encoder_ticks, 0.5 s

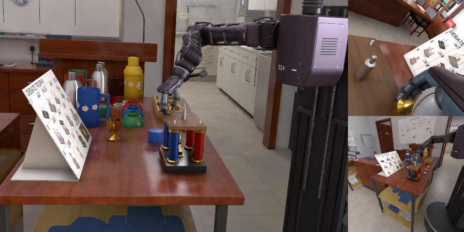R joints 84 67 -103 127 44 -56 62, 451 -191 928, 0 0 -100, 97 23 0, 16, tips 6 23 103, 21 50 105, 6 53 106, -8 33 50, -18 33 45. Torso joints 683. Base. Camera 1051 1065 1245, -43 -87 -23, -90 43 5
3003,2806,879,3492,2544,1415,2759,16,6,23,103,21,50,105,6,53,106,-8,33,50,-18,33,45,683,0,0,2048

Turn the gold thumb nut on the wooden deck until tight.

2976,2751,905,3524,2471,1217,3018,0,20,50,93,17,38,100,4,34,96,-8,34,48,-18,34,43,683,0,0,2048
